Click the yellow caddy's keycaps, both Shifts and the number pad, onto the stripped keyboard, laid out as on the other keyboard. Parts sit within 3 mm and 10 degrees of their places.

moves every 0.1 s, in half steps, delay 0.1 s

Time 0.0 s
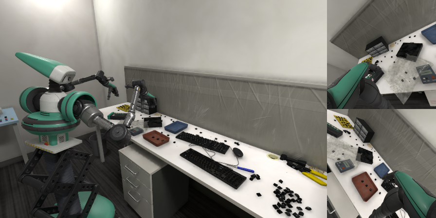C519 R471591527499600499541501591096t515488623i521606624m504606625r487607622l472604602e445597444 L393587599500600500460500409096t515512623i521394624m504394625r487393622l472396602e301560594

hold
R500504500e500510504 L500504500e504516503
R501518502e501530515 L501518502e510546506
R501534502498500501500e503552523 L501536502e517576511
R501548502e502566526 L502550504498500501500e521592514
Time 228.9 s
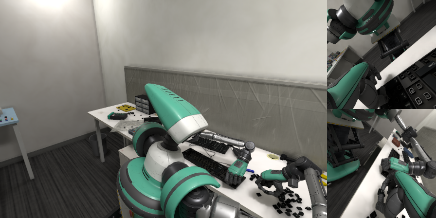C519 R616649397500600500433500574003t517533606i519558608m506544565r490542557l478541552e590604311 L590664430490599492577513563010t518471606i518436608m506456574r490460566l479461559e545616486

L529492517e513486482
L532498519
L529500517
L516500510
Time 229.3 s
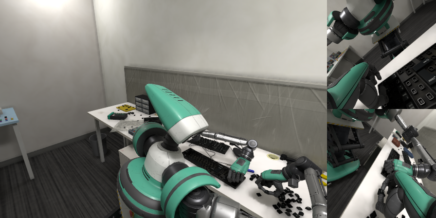C519 R616649397500600500433500574003t517533606i519558608m506544565r490542557l478541552e590604311 L594663432489599491577514563010t518471607i518436608m506456574r490460566l479461559e547614483

hold
hold
hold
L503500505509500491500
L505500511515500481500
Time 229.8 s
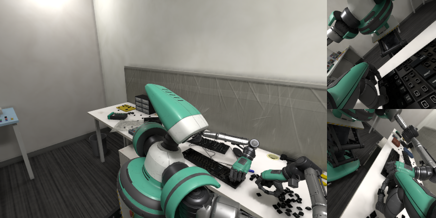C519 R616649397500600500433500574003t517533606i519558608m506544565r490542557l478541552e590604311 L597663434489599491577514563010t518471607i518435608m506456574r490460566l479461559e548614481

L505502511517500480500
L502506508512500485500
L499508503507500492500
L497508499503500496500
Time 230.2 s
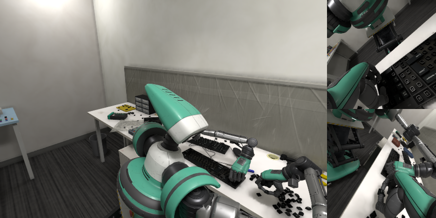C519 R616649397500600500433500574003t517533606i519558608m506544565r490542557l478541552e590604311 L599664436502600502578498563010t518471607i518435608m506456574r490460566l479461559e547612484

L495506496
L495504496
L496504497
L496504497
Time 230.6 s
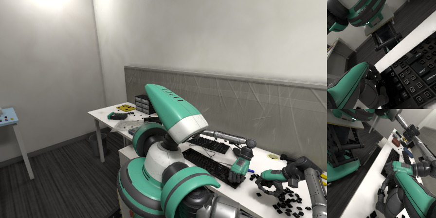C519 R616649397500600500433500574003t517533606i519558608m506544565r490542557l478541552e590604311 L598665436503600503577496563010t518471607i518436608m506456574r490460566l479461559e546612485

hold
hold
hold
L495492498497500504500i500499501
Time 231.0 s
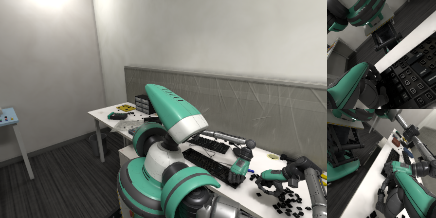C519 R616649397500600500433500574003t517533606i519558608m506544565r490542557l478541552e590604311 L598665435503600503577496563010t518471607i518436607m506456574r490460566l479461559e546612485

L490484494493500508500
L482486487486500516500e501504497
Rt501502500 L476496483481500521500e502512495
L482506487486500516500i500500499
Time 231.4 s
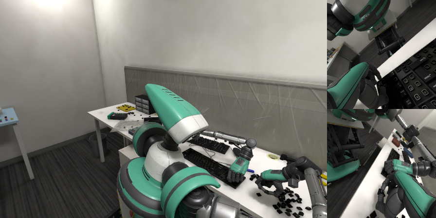C519 R616649397500600500433500574003t517533606i519558608m506544565r490542557l478541552e590604311 L595663434497600497577504563011t518471607i518435608m506456574r490460566l479461559e546613485

L492512493
L496518497499500503500
L498524501
L500532500
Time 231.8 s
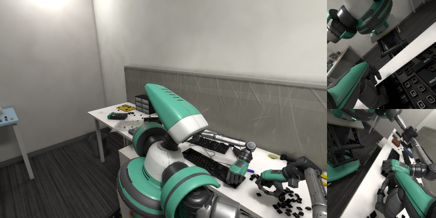C519 R616649397500600500433500574004t518532607i519558607m506544565r490542557l478541552e590604311 L593666432490599491577514563010t518471606i518435607m506456574r490460566l479461559e546615484

L500538500t500501501
L497536499
hold
Lt500504505
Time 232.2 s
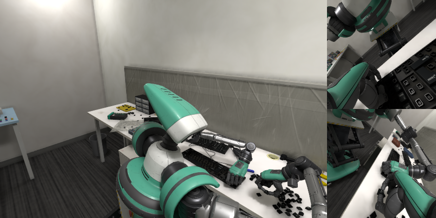C519 R616649397500600500433500574004t518532607i519558607m506544565r490542557l478541552e590604312 L593667432491599492577512563007t517468601i518435607m506456574r490460566l479461559e546616484

L497532499t500505506
Lt500505507
Lt500506508
L497530499t500507509
L497518499
L497502499t500508509
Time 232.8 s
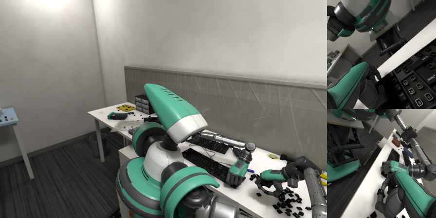C519 R616649397500600500433500574004t518532607i519558607m506544565r490542557l478541552e590604312 L593667432492599492577511563007t517468602i518435607m506456574r490460566l479461559e546616484

Rt500503497 L496474502t501509509
L497448511499492503500t500510508e493474517
L496444536503468501500e470470551
R496498502 L492458560508440498500t500498497e443476581
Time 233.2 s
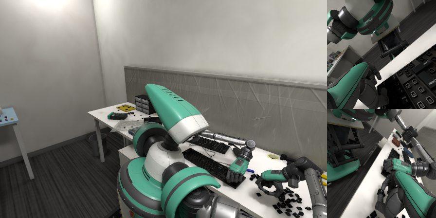C519 R616649397500600500433500574003t518533607i519558607m506544565r490542557l478541552e590604311 L593662433490599492576513564015t518475611i518435607m506456574r490460566l479461559e545614486

R491502513 L492472576509426495500t500494494e422484594
R483502529 L494472580511424495500e412480588
R468508552500502500500 L491478579511424495500t500496497e410482575
R456510576500504500500 L493480578509424495500e409482564
